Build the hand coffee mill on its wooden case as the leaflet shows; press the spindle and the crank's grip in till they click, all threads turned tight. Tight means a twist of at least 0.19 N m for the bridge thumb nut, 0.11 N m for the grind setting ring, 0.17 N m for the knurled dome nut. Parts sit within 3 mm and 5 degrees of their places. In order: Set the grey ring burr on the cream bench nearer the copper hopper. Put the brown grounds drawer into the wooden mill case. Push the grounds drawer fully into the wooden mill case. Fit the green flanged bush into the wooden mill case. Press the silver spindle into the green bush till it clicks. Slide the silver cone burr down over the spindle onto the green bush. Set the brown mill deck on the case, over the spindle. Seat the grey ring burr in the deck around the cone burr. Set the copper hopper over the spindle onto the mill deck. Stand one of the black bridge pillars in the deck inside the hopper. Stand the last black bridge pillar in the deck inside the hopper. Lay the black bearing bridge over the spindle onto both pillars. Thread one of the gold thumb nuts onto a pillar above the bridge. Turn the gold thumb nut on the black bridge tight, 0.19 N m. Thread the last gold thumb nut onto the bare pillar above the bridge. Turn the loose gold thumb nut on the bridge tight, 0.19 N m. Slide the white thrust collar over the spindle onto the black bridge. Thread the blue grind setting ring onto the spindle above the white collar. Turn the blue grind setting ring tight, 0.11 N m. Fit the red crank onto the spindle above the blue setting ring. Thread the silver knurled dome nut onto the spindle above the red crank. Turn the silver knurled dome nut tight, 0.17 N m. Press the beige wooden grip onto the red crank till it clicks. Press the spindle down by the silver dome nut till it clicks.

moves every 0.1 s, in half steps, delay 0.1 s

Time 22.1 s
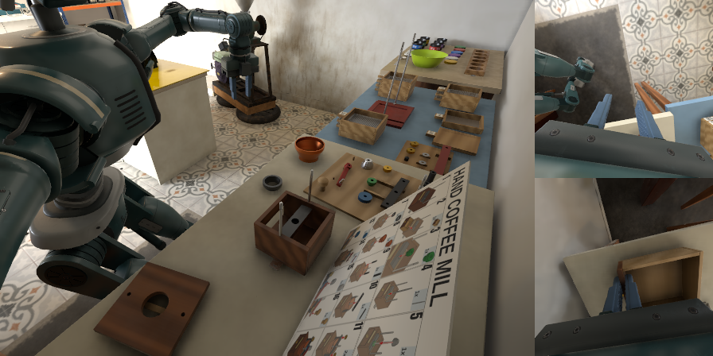C538 R504618224500600500419500559007e439546256 L471583481499600504595500531042e411534518

L466496592489558498500
L471498575493538498500
L479500556
L489502529500504500500
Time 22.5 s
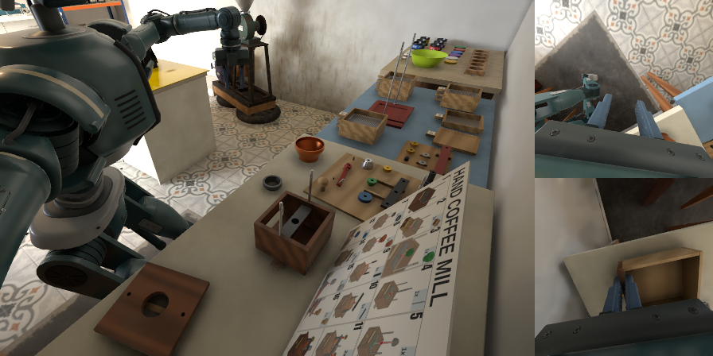C538 R504618224500600500419500559007e439546256 L466583494500600500600500510042e396539520

hold
L500500500
hold
hold
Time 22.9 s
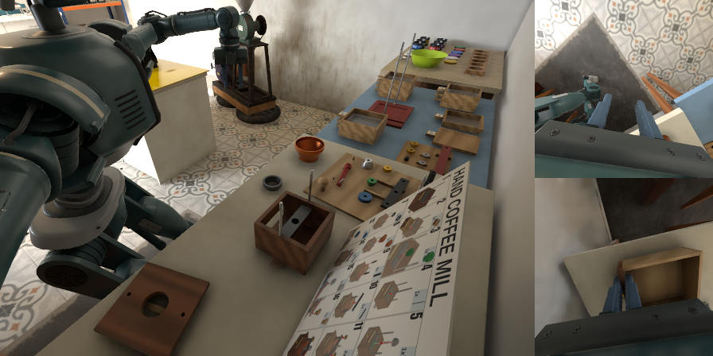C538 R504618224500600500419500559007e439546256 L465583495500600500600500509042e395539520

hold
R498486501
R495470504
R477458512500492500500
R459454522500482500500
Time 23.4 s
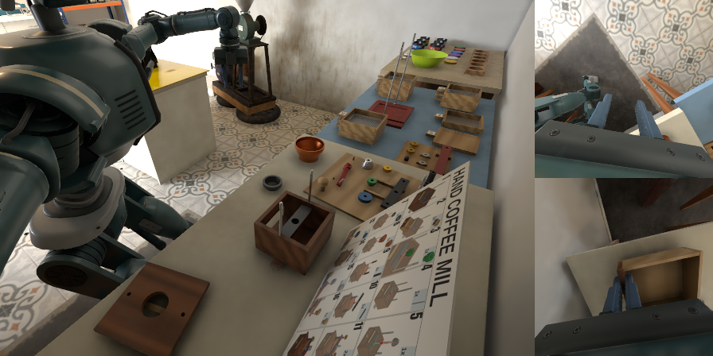C538 R503614225500600500418500557007e435544255 L465583495500600500600500509042e395539520

R438448534502474499500
R424444545502466499500
R419444553503462501500e399470496
R423446560503458501500
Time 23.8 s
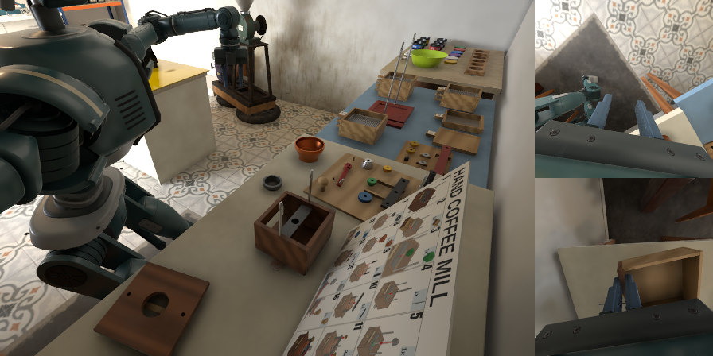C538 R488602233500600499407501537007e416537253 L465583495500600500600500509042e395539520

R438454574503456501500
R456460587501454502500
R483470599501452502500
R504480606503450501500
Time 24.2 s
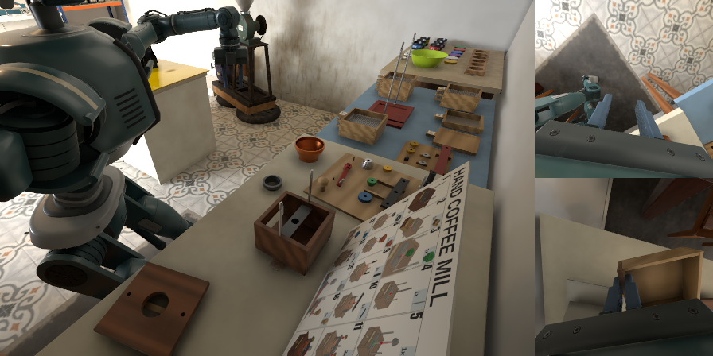C538 R479594250500600499400500506007e404534254 L465583495500600500600500509042e395539520

R518484610503450501500e524510496
R523486611503448501500e536514494
R525486610503446501500e546518493
R522486609501446502500
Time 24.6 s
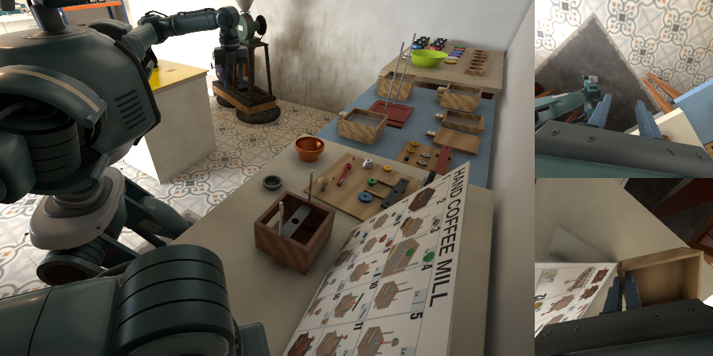C538 R483591273500600500405500468007e411536253 L465583495500600500600500509042e395539520

R520486609500446500500
R518488608502444499500
R514488609502444499500
R512486610501444502500
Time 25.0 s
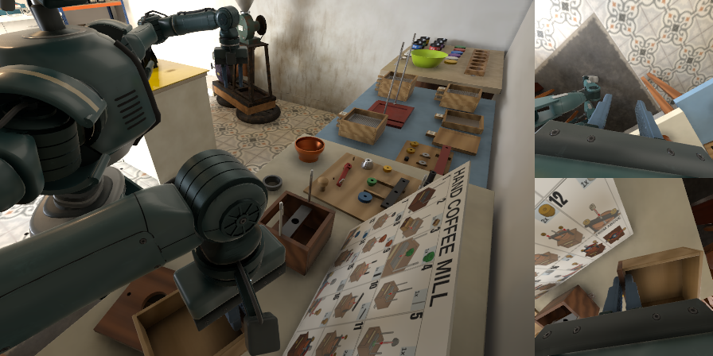C538 R487588296500600500425500434007e425540253 L465583495500600500600500509042e395539520

R507486609501444502500
R503488609502444499500
R497490611502444499500
R491490611500444500500e603518543
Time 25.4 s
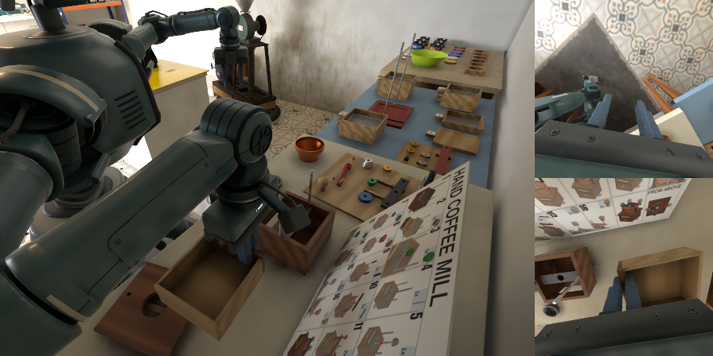C538 R487586319500600500457500409007e445545258 L465583495500600500600500509042e395539520

R487490610501444502500
R480490608500444500500
R475492606500446500500
R470494605500446500500
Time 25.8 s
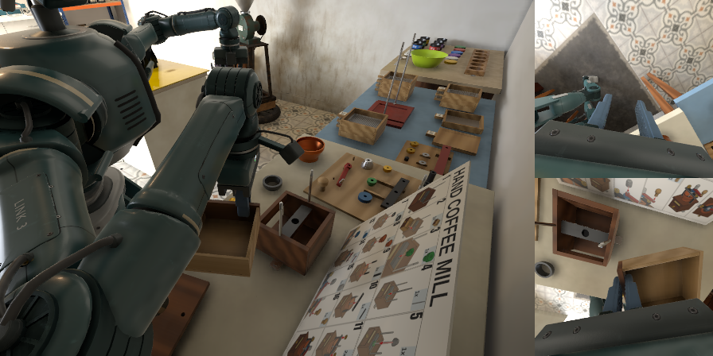C538 R483584342501600500496500400007e467548271 L465583495500600500600500509042e395539520

R466496605501448502500e585488588
R462500606503448501500e576478593
R459506603503450501500e566470596
R458514601501452502500e561482604
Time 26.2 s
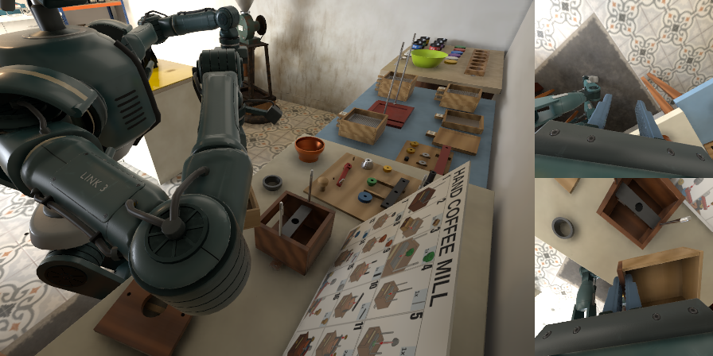C538 R476584363500600500534500406007e483545290 L465583495500600500600500509042e395539520

R461524598500454500500
R464540593500454500500
R476562573502456499500
R493582553502460499500
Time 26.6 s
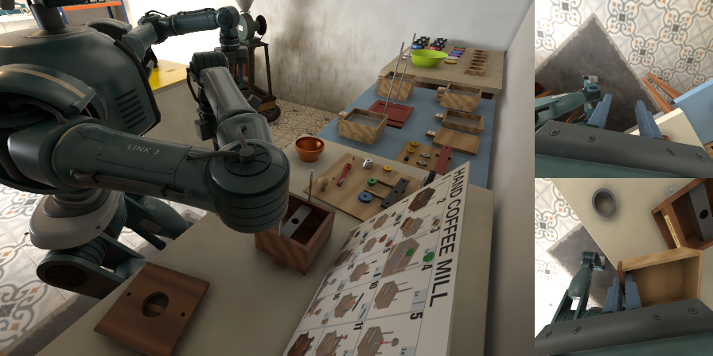C538 R469593382500600500563500422007e492548311 L465583496500600500600500509042e395539520

R509596527501464502500
R517598507500466500500
R519580494500474500500
R516556490500484500500
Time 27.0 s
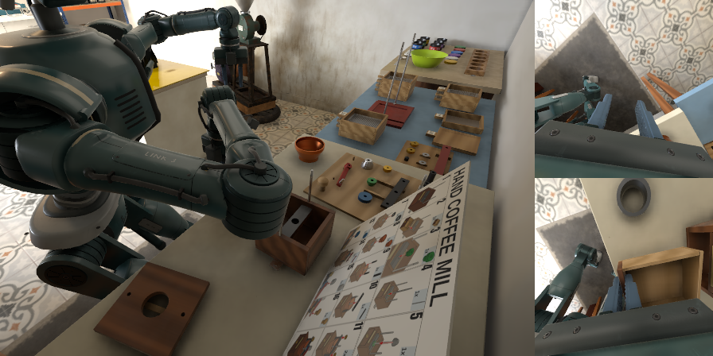C538 R471612385500600500579500439007e490558313 L465583495500600500600500509042e395539520

R511530494
R506514498500498500500
hold
R499500498
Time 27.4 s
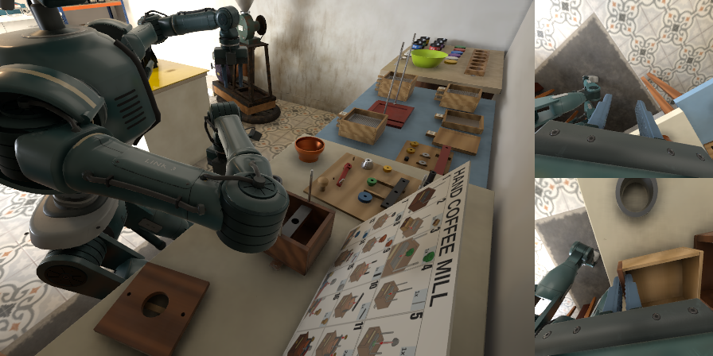C538 R473616385499600500582501442007e490560311 L465583495500600500600500509042e395539520

hold
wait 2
R502498499499500498500
R506498498
R509500495
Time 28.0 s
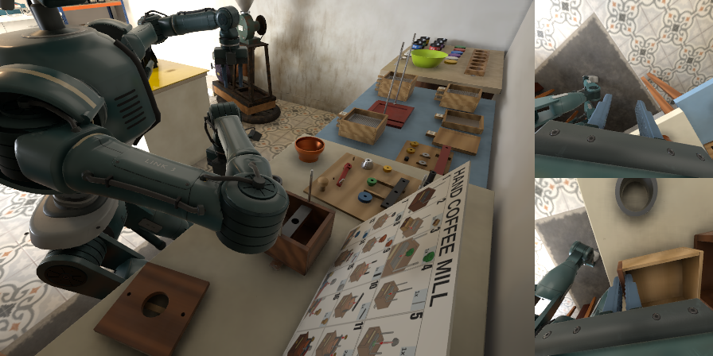C538 R473616384500600500581500442007e490560311 L465583495500600500600500509042e395539520

R511500494499502498500
R511500494
R509498495
R509498495
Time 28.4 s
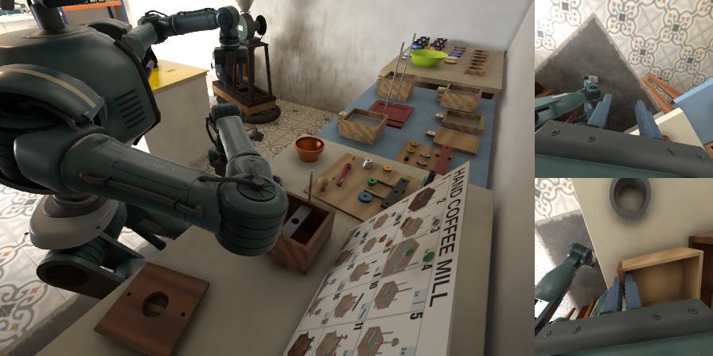C538 R475616383501600500581499441007e489560309 L465583495500600500600500509042e395539520

R509498495
R508500493
R508500493
R508500493
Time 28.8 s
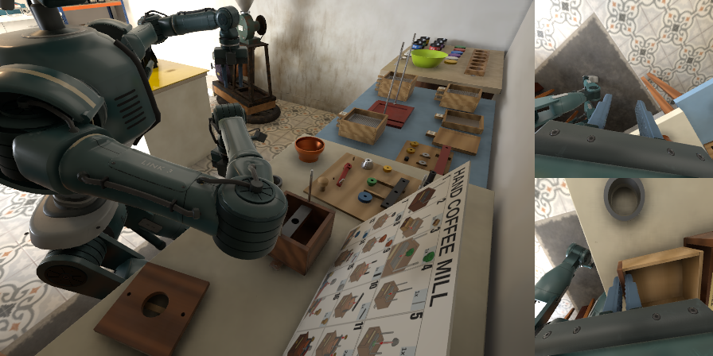C538 R476616382501600500581499441007e489559308 L465583495500600500600500509042e395539520

R509498495
R511498494
R510498492
R500500500
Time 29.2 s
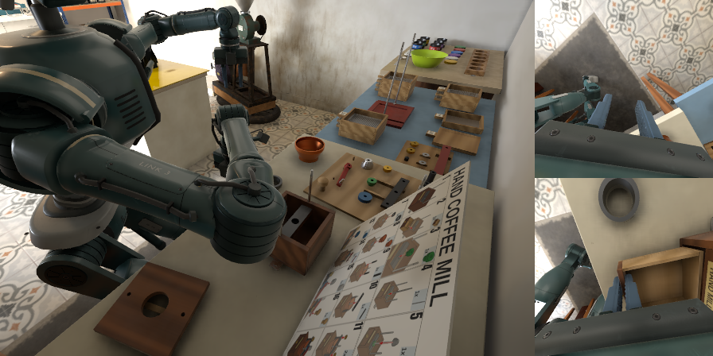C538 R478616381500600501581500441007e489559306 L465583496500600500600500509042e395539520

hold
hold
hold
hold
hold
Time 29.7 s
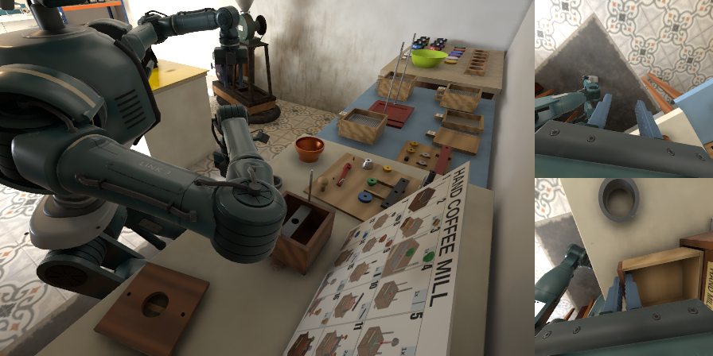C538 R478616381501600500581500441007e489559307 L465583495500600500600500509042e395539520

R497500499
R496500499
R494500500
hold
R501498497
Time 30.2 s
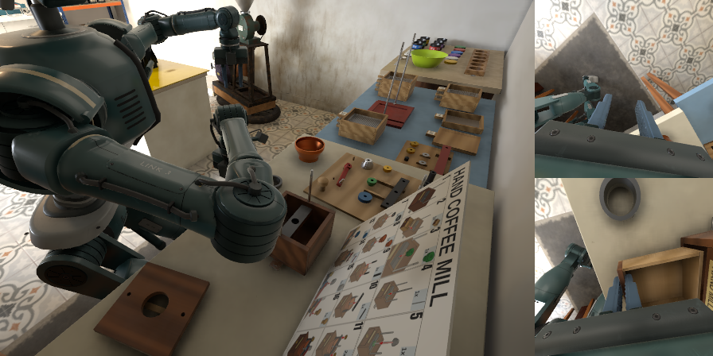C538 R477616381501600500581499441007e489559307 L465583495500600500600500509042e395539520

R506498494
R508498493
R508500493
R500500500
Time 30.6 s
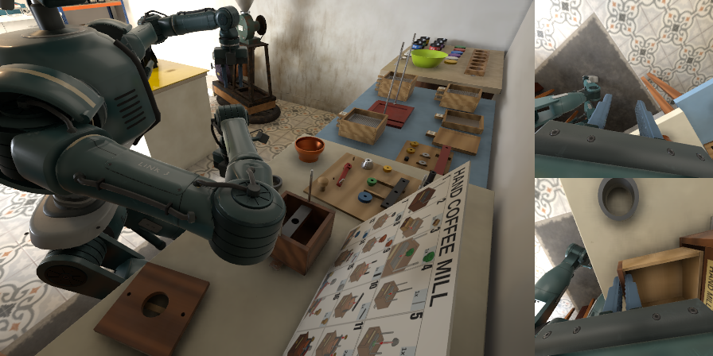C538 R477616381501600501581500441007e488559306 L465583496500600500600500509042e395539520

hold
hold
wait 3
R498500501
R497500505
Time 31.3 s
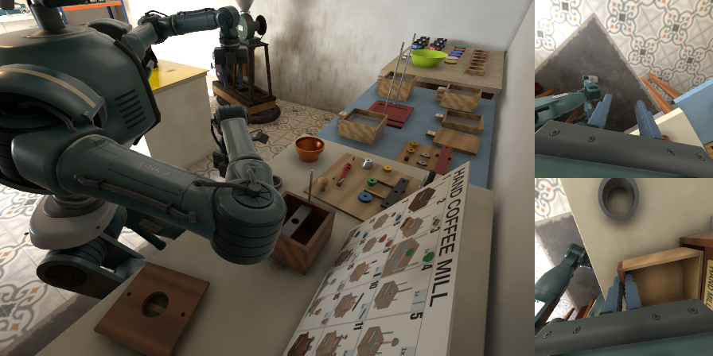C538 R477616381501600500581499441007e489559307 L465583495500600500600500509042e395539520

R498500507
R502500506
R506500500
R508498497
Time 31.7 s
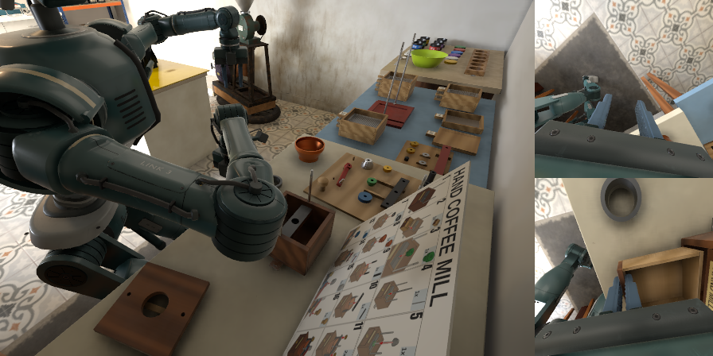C538 R477616382501600500581499441007e489559308 L465583495500600500600500509042e395539520

R509498495
R508498493
R506500494
hold
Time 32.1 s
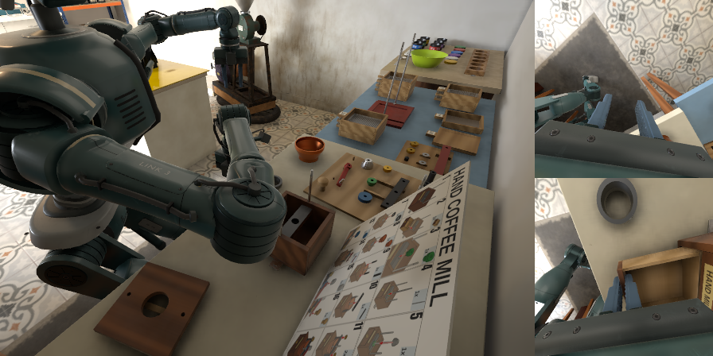C538 R479616381501600500581499441007e488559306 L465583495500600500600500509042e395539520

R502500499
hold
hold
R513498489
R527500480
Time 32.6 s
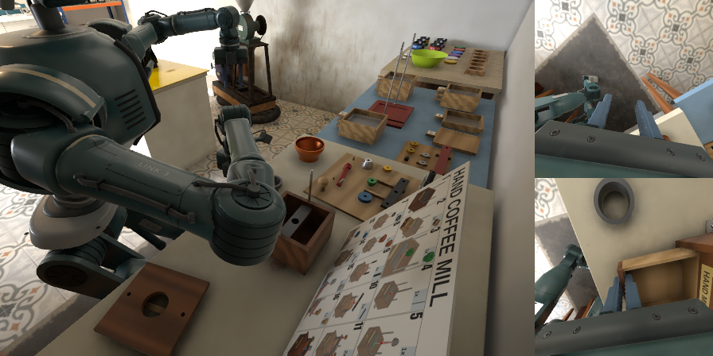C538 R479616380501600500581499441007e488559305 L465583495500600500600500509042e395539520

R539500472
R542500469
R544500468
R542500469
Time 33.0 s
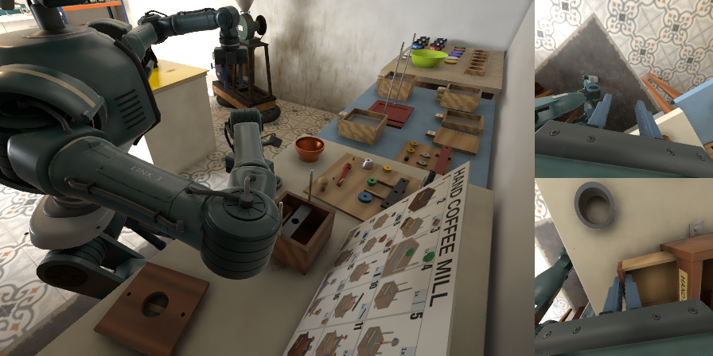C538 R487616375501600500581500441007e486557299 L465583495500600500600500509042e395539520

R541500471
R536500475500500500510
R520502485500500500508
R506500494
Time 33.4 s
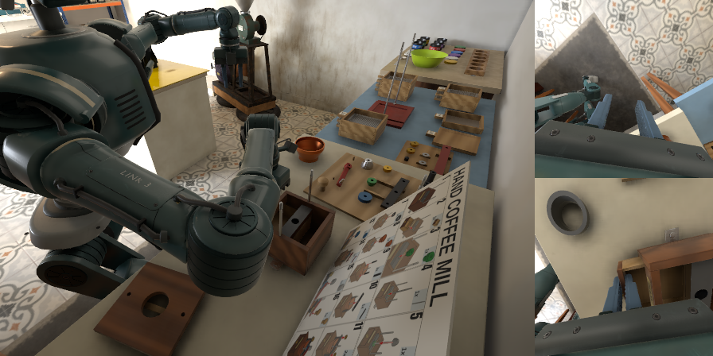C538 R495616369501600501581500441013e484556294 L465583495500600500600500509042e395539520

hold
R500498500
R500486500
R500472500
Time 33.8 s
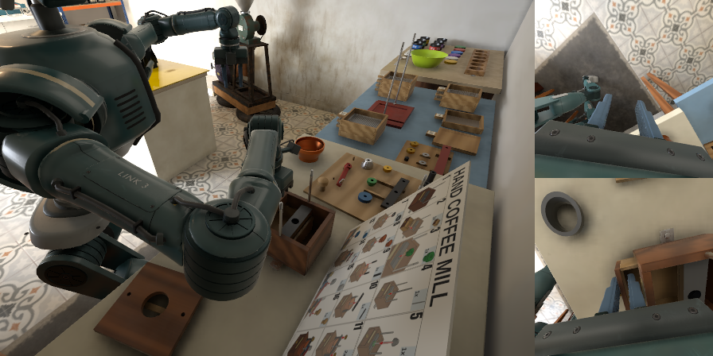C538 R495616369501600500581500441015e484556294 L465583495500600500600500509042e395539520

R499466503
R497468503
R486478509
R476488517
